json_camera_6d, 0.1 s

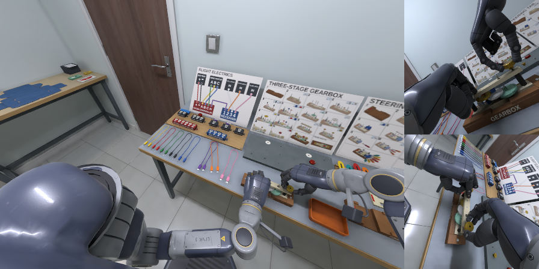R 325 196 493, 2 68 73, -70 -51 50, 19, tips 15 30 124, 24 63 124, 6 64 125, -10 43 56, -22 42 51. L 231 178 535, 35 -3 94, -28 95 14, 0, tips 21 -44 80, 18 -48 125, 6 -43 74, -10 -40 66, -22 -38 60. Base. Camera 573, 0 -71 -70
{"right": {"position": [0.325, 0.196, 0.493], "rotation": [-0.719, 0.518, -0.463, -0.695, -0.515, 0.502], "gripper": 0.019, "thumb": [0.015, 0.030, 0.124], "index": [0.024, 0.063, 0.124], "middle": [0.006, 0.064, 0.125], "ring": [-0.010, 0.043, 0.056], "little": [-0.022, 0.042, 0.051]}, "left": {"position": [0.231, 0.178, 0.535], "rotation": [0.893, 0.312, -0.323, -0.281, 0.949, 0.140], "gripper": 0.000, "thumb": [0.021, -0.044, 0.080], "index": [0.018, -0.048, 0.125], "middle": [0.006, -0.043, 0.074], "ring": [-0.010, -0.040, 0.066], "little": [-0.022, -0.038, 0.060]}, "base": [0.000, 0.000, 0.000]}

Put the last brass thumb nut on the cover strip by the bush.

{"right": {"position": [0.326, 0.198, 0.495], "rotation": [-0.719, 0.517, -0.464, -0.695, -0.516, 0.501], "gripper": 0.004, "thumb": [0.015, 0.037, 0.122], "index": [0.023, 0.060, 0.123], "middle": [0.006, 0.061, 0.123], "ring": [-0.010, 0.043, 0.056], "little": [-0.021, 0.041, 0.051]}, "left": {"position": [0.232, 0.182, 0.540], "rotation": [0.894, 0.316, -0.318, -0.289, 0.949, 0.129], "gripper": 0.000, "thumb": [0.021, -0.044, 0.081], "index": [0.019, -0.038, 0.120], "middle": [0.006, -0.043, 0.075], "ring": [-0.010, -0.041, 0.066], "little": [-0.022, -0.039, 0.061]}, "base": [0.000, 0.000, 0.000]}
